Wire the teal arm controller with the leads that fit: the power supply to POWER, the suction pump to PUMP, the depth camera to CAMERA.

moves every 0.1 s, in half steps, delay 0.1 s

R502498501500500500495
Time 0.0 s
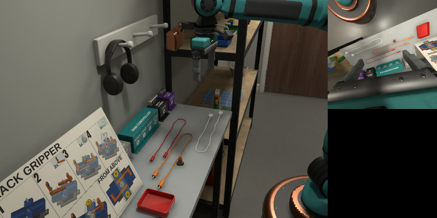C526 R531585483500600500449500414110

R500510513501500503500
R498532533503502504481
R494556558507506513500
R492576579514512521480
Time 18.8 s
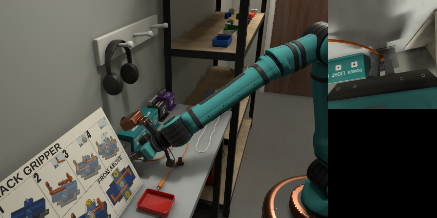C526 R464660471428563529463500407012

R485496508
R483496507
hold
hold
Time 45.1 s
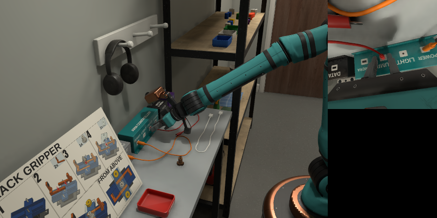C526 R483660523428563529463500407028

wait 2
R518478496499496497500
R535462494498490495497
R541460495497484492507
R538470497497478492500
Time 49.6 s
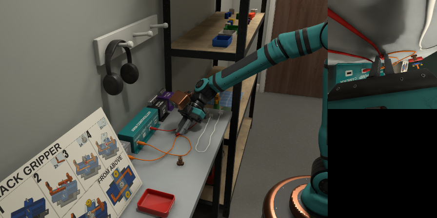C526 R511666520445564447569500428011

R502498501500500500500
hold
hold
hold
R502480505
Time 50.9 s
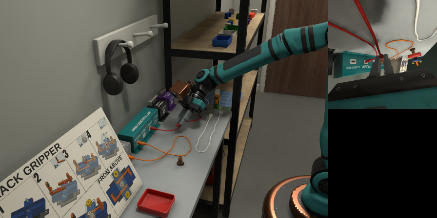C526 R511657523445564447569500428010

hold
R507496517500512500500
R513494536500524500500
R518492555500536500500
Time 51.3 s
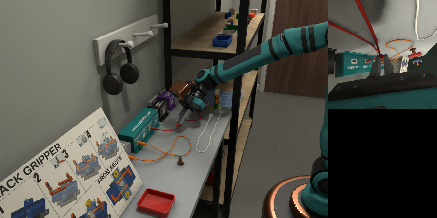C526 R512656525443564448567500426010

R524490567500544500500
R524492574500548500500
R525492577502550501500
R523492580502552501500
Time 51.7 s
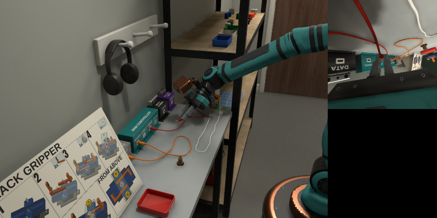C526 R515655535433564462549499413010

R522492577502552501500
R522492579502552501500
R519492580503552499500
R517492579501552498500
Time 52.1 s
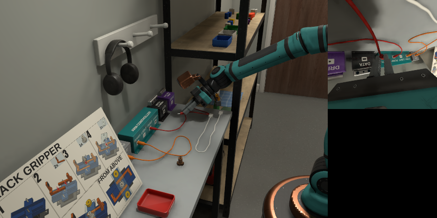C526 R518654548425564482523499403010

R514492580500552500500
R512492581502550501500
R511492583502550501500
R506496582503552499500
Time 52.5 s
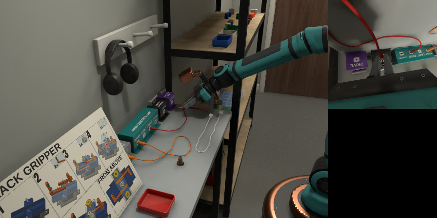C526 R520654560423564503495499400010

R504498583503550499500
R496510588502544501500
R487524593502536501500
R472534583
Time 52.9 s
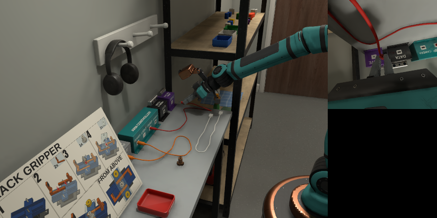C526 R520654574427564523470499405010

R460536563
R467524537
hold
hold
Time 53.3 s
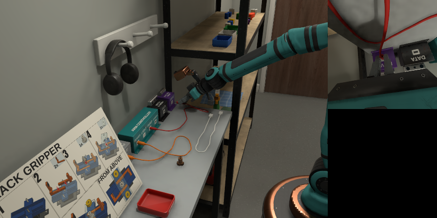C526 R515660584429564528463500407010

R500496500500502500500
hold
hold
hold
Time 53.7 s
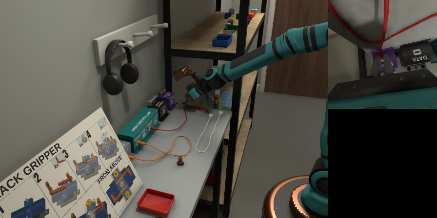C526 R514660584429564529462500407010

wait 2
R496498498
R492498498
R488498501
R486498504
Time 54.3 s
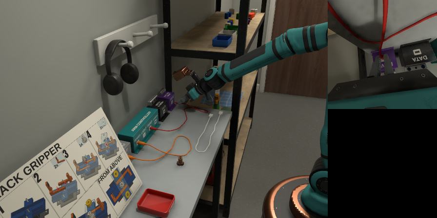C526 R514660584429564529462500407010

R486498506
R483498507
R483498507
R483498507
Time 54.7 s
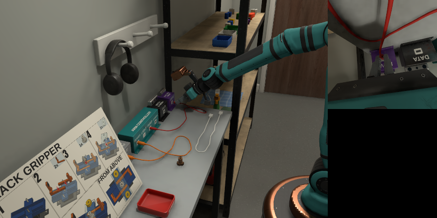C526 R512660585429564529462500407010

R481498506
R480498508
hold
hold
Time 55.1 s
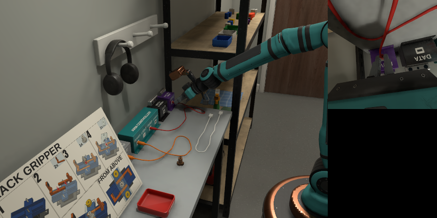C526 R509660586429564529462500407010

hold
R497498501
R501496498
R504496497
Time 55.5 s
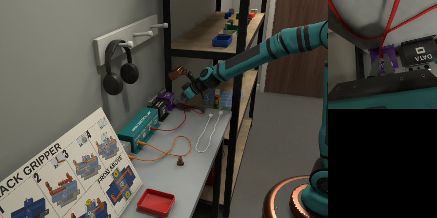C526 R509660586429565528462500407010

hold
hold
hold
hold
R501496498502500501518
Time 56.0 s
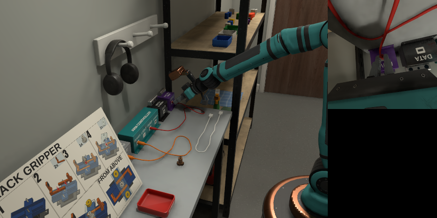C526 R509660586429564529462500407010

hold
hold
R500498500
hold
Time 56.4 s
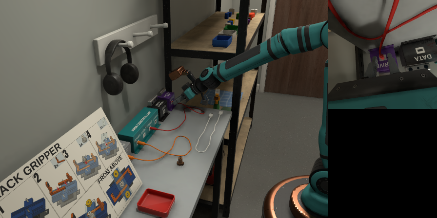C526 R509660586429564529462500407028

hold
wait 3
R516476491498504499500
R529458484497510496500
R536454478497516494500
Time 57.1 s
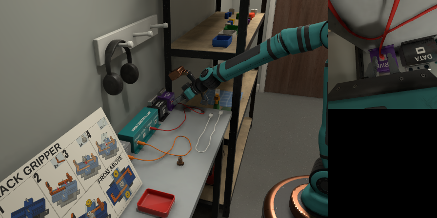C526 R509660586429564529462500408028

R533466481497522494500
R525478484497524494500
R522484484497524494505
R523486483497524494500
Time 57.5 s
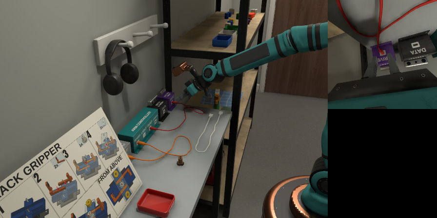C526 R514654583434567535453500412028

R523488483497526496497
R524492481499526497500
R524492481499528497500
R529492475499532497500
